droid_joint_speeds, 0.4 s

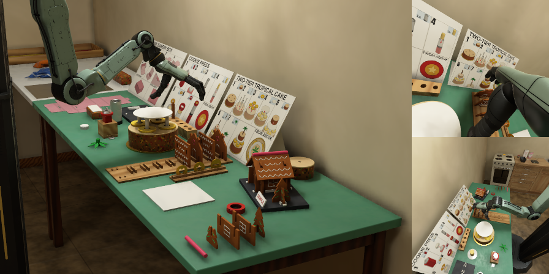R joints -28 3 116 -25 -89 38, 539 160 204, 2 1 -100, 96 -28 1, 115, tips 19 -38 130, 27 149 132, 6 150 132, -16 151 128. Torso joints 791. Base. Camera 54 -2196 855, 23 92 -32, 97 -25 0

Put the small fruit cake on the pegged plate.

[0.00, -0.01, 0.01, 0.00, 0.00, 0.00, 0.00, 0.000, 0.000, 0.000, 0.000, 0.000, 0.000, 0.000, 0.000, 0.000, 0.000, 0.000, 0.000, 0.000, 0.158, -0.004, -0.140]
